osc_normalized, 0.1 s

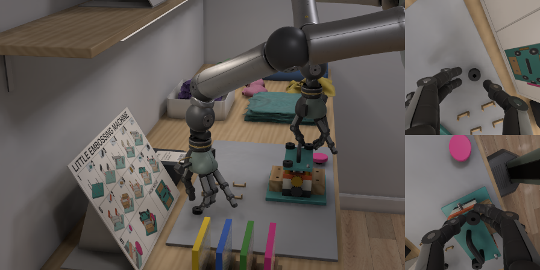R 359 -67 133, -1 -1 -100, -93 36 0, 26, tips 0 -21 145, 23 11 144, 0 23 147, -23 89 140. L 636 197 52, 1 1 -100, 85 -53 0, 40, tips 0 29 145, 23 -28 147, 0 -28 147, -23 -103 129. Base. Camera 337 1568 765, 19 -92 -35, -98 -21 -1

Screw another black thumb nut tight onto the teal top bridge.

[0.000, 0.000, 0.000, -0.001, 0.001, 0.356, 0.47, 0.000, 0.000, 0.000, 0.000, 0.000, 0.000, 0.000, 0.000, 0.000, 0.000, 0.000, 0.000, 0.000, 0.000, 0.000, 0.000, 0.000, 0.000, 0.38, 0.000, 0.000, 0.000, 0.000, 0.000, 0.000, 0.000, 0.000, 0.000, 0.000, 0.000, 0.000, 0.000, 0.000, 0.000]
